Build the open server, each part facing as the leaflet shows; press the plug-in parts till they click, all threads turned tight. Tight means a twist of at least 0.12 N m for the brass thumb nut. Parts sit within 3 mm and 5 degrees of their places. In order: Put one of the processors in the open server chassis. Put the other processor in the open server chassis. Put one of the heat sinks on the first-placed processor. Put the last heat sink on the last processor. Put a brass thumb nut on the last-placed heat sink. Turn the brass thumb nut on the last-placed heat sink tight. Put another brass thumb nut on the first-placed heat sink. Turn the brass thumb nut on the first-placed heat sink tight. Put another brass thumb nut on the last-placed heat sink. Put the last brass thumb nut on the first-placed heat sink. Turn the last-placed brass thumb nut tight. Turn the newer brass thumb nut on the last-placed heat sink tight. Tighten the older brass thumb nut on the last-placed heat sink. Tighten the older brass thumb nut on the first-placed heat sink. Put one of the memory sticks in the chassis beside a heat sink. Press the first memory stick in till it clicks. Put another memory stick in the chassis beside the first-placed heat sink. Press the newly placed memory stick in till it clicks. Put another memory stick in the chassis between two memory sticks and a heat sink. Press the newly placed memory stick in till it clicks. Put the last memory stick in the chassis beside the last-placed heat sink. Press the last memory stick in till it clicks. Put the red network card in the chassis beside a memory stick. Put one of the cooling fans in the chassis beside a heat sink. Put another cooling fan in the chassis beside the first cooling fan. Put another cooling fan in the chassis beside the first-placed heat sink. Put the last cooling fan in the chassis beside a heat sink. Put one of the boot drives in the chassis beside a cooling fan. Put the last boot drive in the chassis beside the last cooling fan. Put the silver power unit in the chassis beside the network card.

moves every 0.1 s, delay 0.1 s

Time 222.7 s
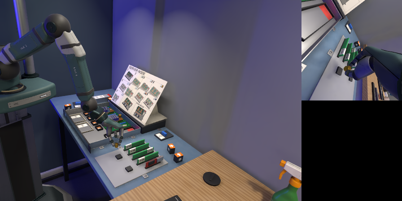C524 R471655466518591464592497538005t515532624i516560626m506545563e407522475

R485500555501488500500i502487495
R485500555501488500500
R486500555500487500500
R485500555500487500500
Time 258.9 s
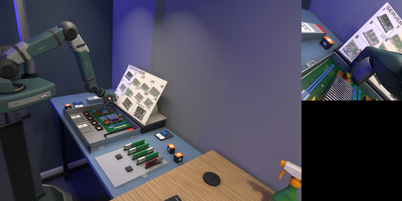C524 R443660582519597518570474566000t521544580i517547624m506544575e394533530

R493512497
R499511494500501500500
R505506493500502500500
R506503493
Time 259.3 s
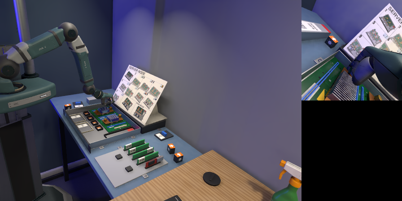C524 R442664580519597518571474566000t521544580i517546624m506544575e396536531

R507501493500502500500
R507501492i499502501
R508501492i499503501
R509501493499501500500
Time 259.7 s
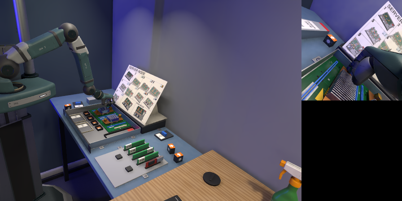C524 R442664580519596518571474565000t521544580i518546624m506544575e396536531

R510501494i499504501
R510501494
R510501495
R511501495i498505502
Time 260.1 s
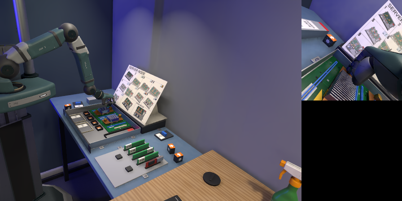C524 R443664581519597518572474565000t521544580i519543623m506544575e396537531

R511501496
R511501496i498508503
R511501496i497511504
R510501496i496513504
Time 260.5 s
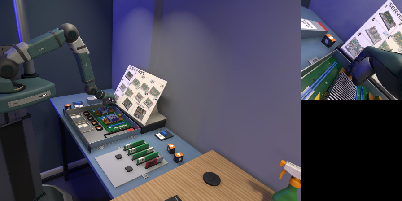C524 R445664582519597518572474565000t521544580i519540621m506544575e397537531

R510500497i496514505
R508499498i495518506
R499497502500499500500i498506502
R493491506500498499500i499500500
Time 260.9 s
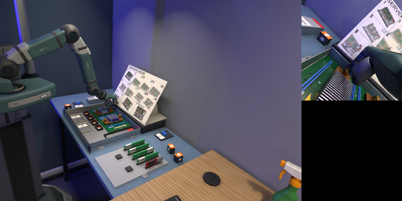C524 R448664580519597517572474564000t521544580i517552626m506544575e397537530

R491488506i499500500
R489491503500498500500i500496499
R487495500500498500500i501496499
R488504498
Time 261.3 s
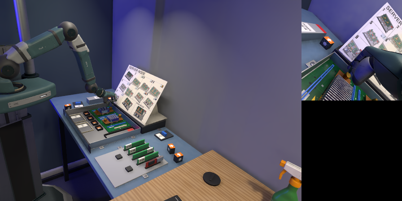C524 R444660582519597518570474566000t521544580i517550625m506544575e394533530

R492512496
R500512493500501501500
R506507491500502500500
R507502492500502500500
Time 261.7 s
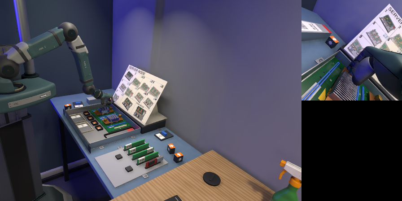C524 R442664580519597518570474566000t521544580i517548625m506544575e396536531

R506501493
R507501493500502500500
R508501493
R509501494i499501500
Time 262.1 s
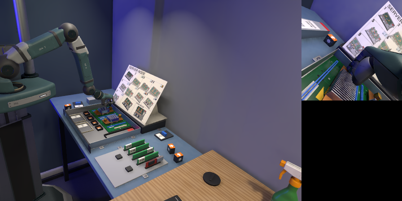C524 R442664580519596518571474565000t521544580i518547624m506544575e396536531

R509501494499501500500
R510501495i498503501
R510500495i498502501
R510501495
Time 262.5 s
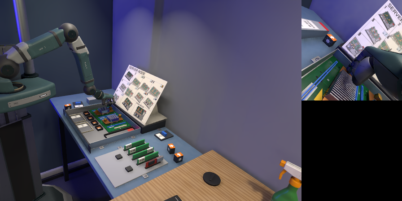C524 R443664581519597518572474565000t521544580i518543623m506544575e396537531

R511501495i498506502
R510500495i498507502
R510500495
R510500496i497510504
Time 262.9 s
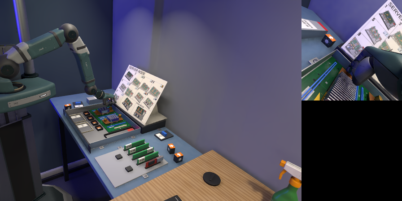C524 R445664582519597518572474565000t521544580i519540621m506544575e397537531

R509500496i496512505
R507498497i496513505
R499496502500499500500i498506502
R493492506500498499500i500499500
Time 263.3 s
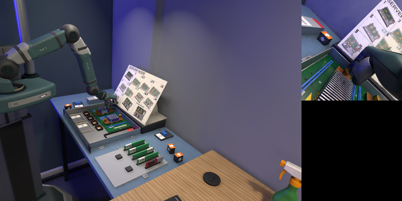C524 R448664580519597518573474564000t521544580i517551625m506544575e397537530

R491489506499498499500i500497499
R489490503500498500500i501496499
R487495500500498500500
R489505498
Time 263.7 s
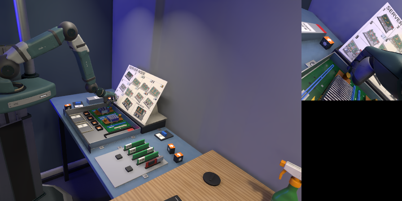C524 R444660582519596518570474566000t521544580i517548625m506544575e394533530

R494513497
R500512494500501501500
R506506492500502500500
R507502492500502500500
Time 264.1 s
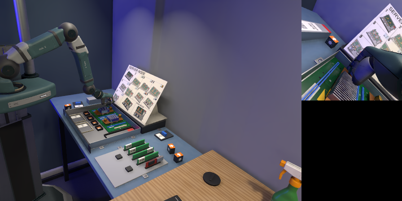C524 R442664581519597518570474566000t521544580i518548625m506544575e396536531

R507500493500502500500
R507500493
R507500494
R507500493500501500500i499501500
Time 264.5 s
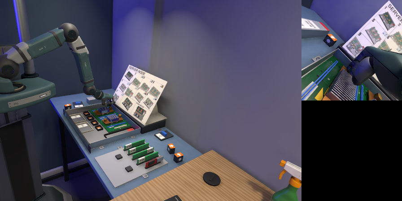C524 R443664580519597518571474565000t521544580i518546624m506544575e396536531

R507500493i498502501
hold
R507500492
Ri498503501
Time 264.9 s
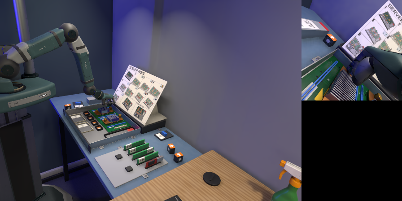C524 R443664580519597518571474565000t521544580i518546624m506544575e396537531

R508500492
R509500493i498504501
R510500494i497505502
R510500494
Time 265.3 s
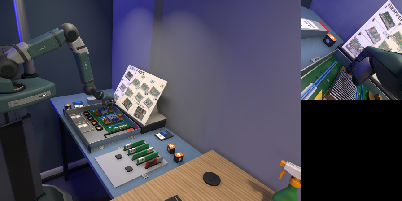C524 R443664581519597518572474565000t521544580i518544623m506544575e396537531

R510500494
R509500495i497507502
R509500495i497508503
R509499495i497509504
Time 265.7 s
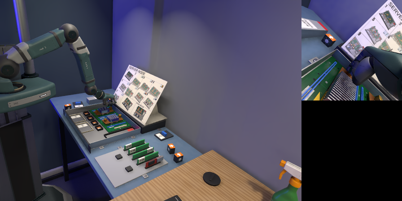C524 R445664581519597518572474565000t521544580i518542622m506544575e397537531

R508499496i497510504
R503499502i498503501
R498498507i500499500
R496497506500499500500i501496499
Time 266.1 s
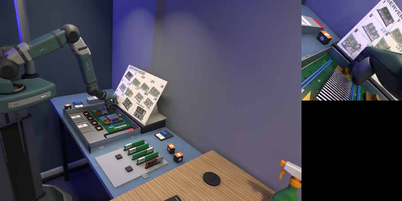C524 R448664581519597517572474564000t521544580i517551626m506544575e397537530

R495492503500499500500
R493488502500498500500
R490490501
R488496500500498500500
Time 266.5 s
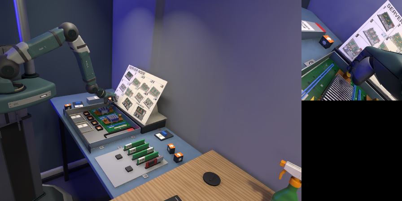C524 R445660582519597518571474566000t521544580i517548625m506544575e395534530

R489505497
R493512495
R500512493500501500500
R505507493500502500500
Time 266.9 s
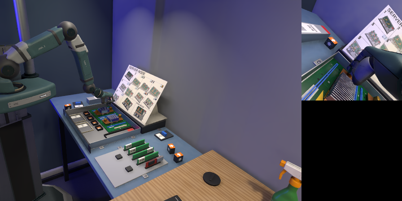C524 R441663581519597518570474567000t521544580i517548625m506544575e395536531

R507502493500502500500
R507500493500502500500
R507500493
R508500493
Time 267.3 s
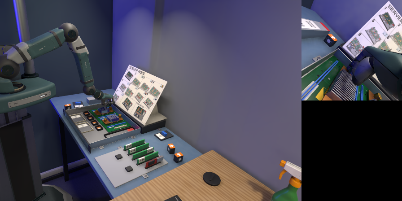C524 R442664580519597518571474565000t521544580i518547624m506544575e396536531

R509501494500501500500
R509501494
R510500495i498504501
R510500495
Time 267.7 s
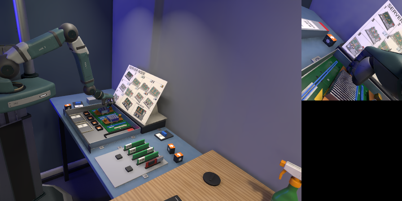C524 R443664580519597518572474565000t521544580i519544623m506544575e396537531

R511500495i498505502
R511500496i498505502
R511500496i497507502
R511500496
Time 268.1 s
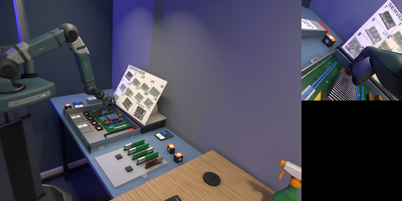C524 R444664581519597518572474565000t521544580i519540621m506544575e396537531

R511500496i497511504
R511500497i496512504
R509498498i496513505
R503497499499499500500i496511503
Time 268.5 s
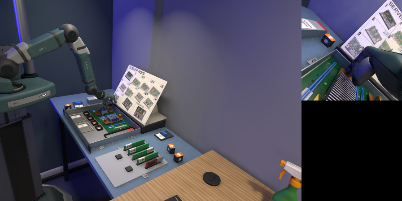C524 R447664581519597518572474564000t521544580i517547624m506544575e397538530

R495491504i499502500
R490488506500498499500
R488490504500498500500i500496499
R487494501500498500500i501496499
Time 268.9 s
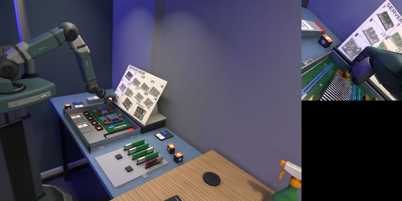C524 R445660582519597518571474566000t521544580i517551625m506544575e395534530

R491498500
Ri500499500
R500500500
hold
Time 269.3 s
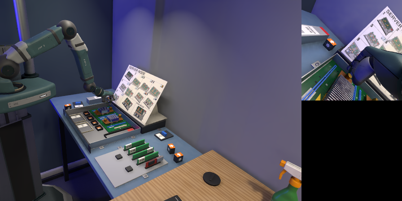C524 R442660582519597518570474567000t521544580i517548625m506544575e394533531

R501500499
hold
R500500499
hold
hold
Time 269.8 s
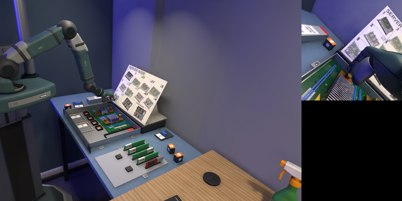C524 R442659582519597518570474567000t521544580i517548625m506544575e394533530

hold
R506490492500502500500
R513482482500504500500
R522486470500508500500
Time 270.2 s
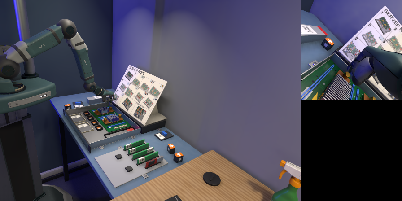C524 R445656579519597517572474565000t521544580i517548625m506544575e394530527

R530496460500510500500
R534500455500511500500
R534501456500511500500
R527507463500509500500
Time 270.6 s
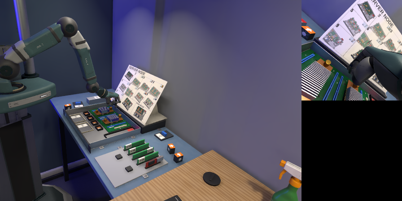C524 R457655561522597515581474553000t521544580i517548625m506544575e400529518

R519513473500506500500
R511510485499503500500
R505503494
hold
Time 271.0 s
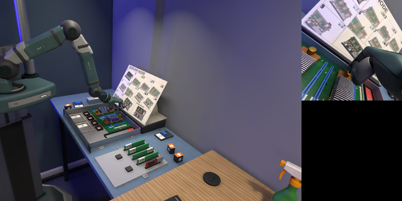C524 R462658553522597513584475548000t521544580i517548625m506544575e404531515

hold
hold
hold
hold
R500507504
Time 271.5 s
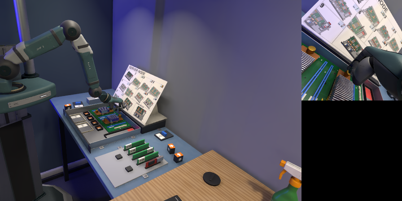C524 R463658553522597512584475548000t521544580i517548625m506544575e404531515

R502513507
R505512502
R506508495500501499500
R506503491501502499500
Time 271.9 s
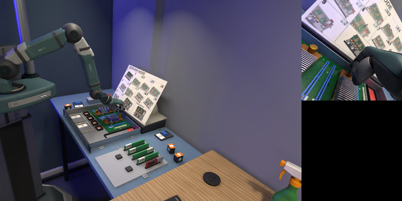C524 R464663554523597513584474548000t521544580i517548625m506544575e406536516

R504501491500502500500
R504501490500502501500i500498499
R503501489500502501500
R501500489500502500500i500497499
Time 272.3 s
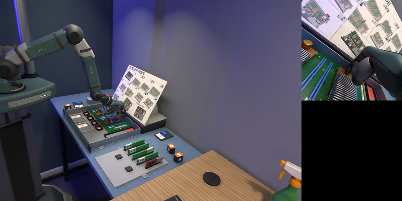C524 R466663551523597512585474545000t521544580i516553626m506544575e407536515

R499499490i501495499
R498496492500501500500i501494499
R498492495
R497488501i501494498
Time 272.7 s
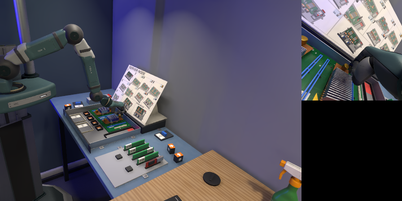C524 R466662547523597512586474544000t521544580i517549625m506544575e407534513

R495486507500498500500i501494498
R493492513499497500500i500498499
R492500517500496500500i500501501
R495508516500497500500
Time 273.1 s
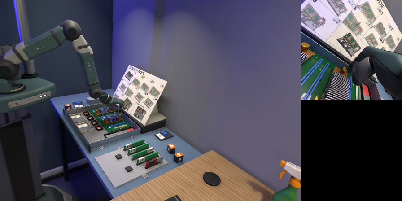C524 R464658551523597512585474547000t521544580i518544623m506544575e404532515

R499513510500498500500i500503501
R503511502500500500500
R505508495500502500500
R506503492
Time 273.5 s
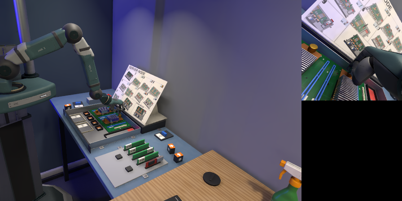C524 R464663554522597513584474548000t521544580i518546624m506544575e406536516

R504501491500502500500
R504501489500502500500i499502501
R503501487500502500500
R501501488500502500500i500497499
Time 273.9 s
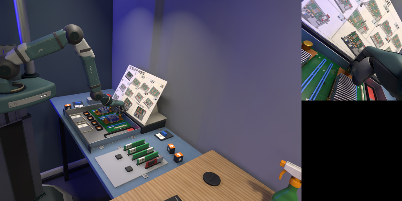C524 R466663552523596513585474546000t521544580i517553626m506544575e407536515

R499500490i500497499
R498496493500501500500i500497499
R498492495i500497499
R497488500
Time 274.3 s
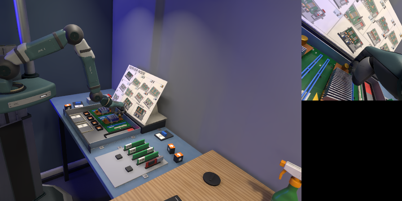C524 R466662548523596512586474544000t521544580i517551625m506544575e407535513

R495486507500498500500i500497499
R493492514499497500500i500496499
R493500517500496501500i500498500
R495508515500497501500
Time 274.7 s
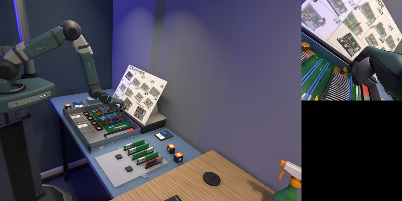C524 R464658552523597512585474547000t521544580i517547624m506544575e404532515

R499513510500498500500
R503511502i500501500
R505508495500501500500
R506503492501502500500
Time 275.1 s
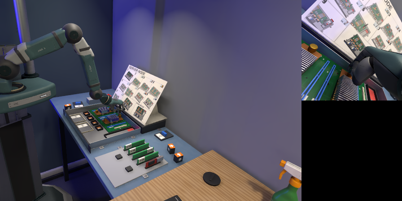C524 R464663554522597513584474548000t521544580i518545624m506544575e406536517

R504501490500502500500
R504502488500502500500
R504502486500502500500i499502501
R501501486500502501500i499500500
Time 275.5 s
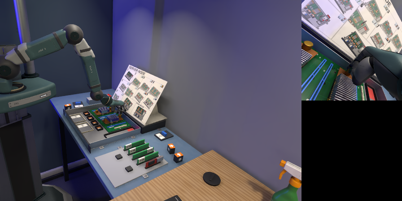C524 R467663551523596513585473545000t521544580i517551626m506544575e407536515

R498500489500502501500i500498499
R497496493i500496499
R497492496
R496488501500499500500i500497499
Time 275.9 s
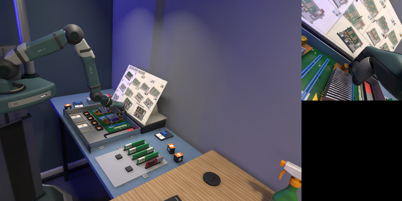C524 R466662548523597512586474543000t521544580i517549625m506544575e407534513

R495486507500498500500
R493492514500497500500
R493500518500496500500i500501500
R495508515500497500500
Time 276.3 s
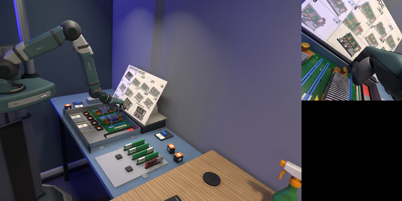C524 R463659553523597513584474547000t521544580i517546624m506544575e404532515

R499513509500498500500
R503512502500500500500i500499500
R506508495500501500500
R506503491500502500500i500500501
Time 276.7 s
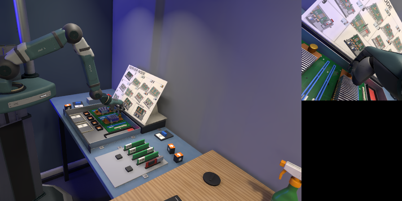C524 R464663555522597513584474548000t521544580i517547624m506544575e406536517

R504501490500502500500
R503501489500502500500
R503501488500502500500
R501501488500502500500i500495499
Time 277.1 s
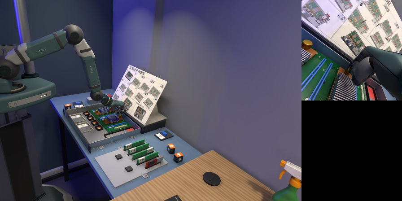C524 R467663551523596512585474545000t521544580i517552626m506544575e407536515

R499500490i500494498
R497496492500501500500
R497492495
R496488501i501495498
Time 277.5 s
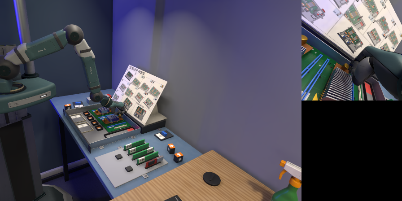C524 R466663548523596512586474544000t521544580i517549625m506544575e407535513

R495486507500498500500
R493492513499497500500i501496499
R492499517500496501500i500501500
R495508516500497501500i499502501
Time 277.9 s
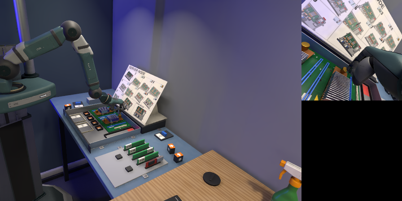C524 R464659551523597512585474547000t521544580i518544623m506544575e404532515

R499513510500498500500i499503501
R503512502500500500500
R506508495500501500500i500501500
R506503492500502500500i500502501
